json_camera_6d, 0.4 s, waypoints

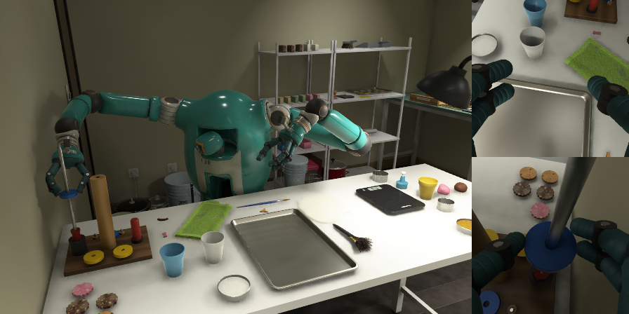R -494 94 1053, 26 81 -53, -89 0 -45, 41, tips 0 -31 146, 12 25 146, -12 30 147. L 100 12 1131, -69 71 -13, -44 -28 85, 65, tips 0 42 145, 12 -40 146, -12 -40 146. Base. Camera 652, -3 -94 -33
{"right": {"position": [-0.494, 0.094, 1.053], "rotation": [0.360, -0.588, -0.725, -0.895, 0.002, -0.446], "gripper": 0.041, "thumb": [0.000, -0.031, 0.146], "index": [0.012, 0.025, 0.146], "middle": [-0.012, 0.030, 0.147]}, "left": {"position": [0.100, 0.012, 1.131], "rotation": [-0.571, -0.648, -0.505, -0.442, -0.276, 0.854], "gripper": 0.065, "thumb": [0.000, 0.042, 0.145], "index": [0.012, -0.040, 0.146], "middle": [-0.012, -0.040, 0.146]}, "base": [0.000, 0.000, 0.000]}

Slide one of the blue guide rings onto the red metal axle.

{"right": {"position": [-0.491, 0.168, 1.080], "rotation": [0.360, -0.588, -0.724, -0.895, 0.002, -0.446], "gripper": 0.026, "thumb": [0.000, -0.027, 0.145], "index": [0.012, 0.026, 0.146], "middle": [-0.012, 0.026, 0.146]}, "left": {"position": [0.100, 0.012, 1.131], "rotation": [-0.571, -0.648, -0.505, -0.442, -0.276, 0.854], "gripper": 0.066, "thumb": [0.000, 0.042, 0.145], "index": [0.012, -0.041, 0.147], "middle": [-0.012, -0.041, 0.147]}, "base": [0.000, 0.000, 0.000]}
